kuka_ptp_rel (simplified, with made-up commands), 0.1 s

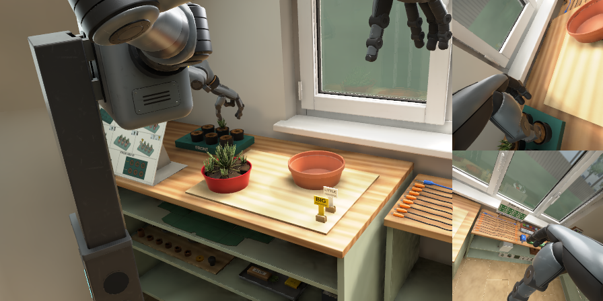R joints 87 146 -72 136 112 -60 12, 382 -448 1361, 0 0 -100, 100 0 0, 96, tips 17 -13 122, 29 106 123, 6 107 125, -18 107 121. L joints -7 82 -27 104 48 -29 24, 486 486 976, -2 14 -99, -98 17 5, 54, tips 17 -11 123, 27 -82 125, 6 -82 125, -13 -40 66. Torso joints 845. Base. Camera -189 -998 1520, 37 84 -39, 89 -44 -10

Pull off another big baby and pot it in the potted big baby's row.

L: PTP_REL {A1 0.81, A2 1.90, A3 -1.52, A4 1.16, A5 8.15, A6 2.24, A7 -5.35}
